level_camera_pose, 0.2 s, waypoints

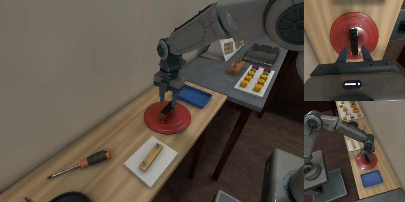R 57 421 514, 0 100 -1, 83 -1 -56, 44. Base. Camera 507, -1 63 78, 100 2 0
R514605378500600499583499444044 B500500500

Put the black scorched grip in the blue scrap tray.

R514605378500600500583500444044
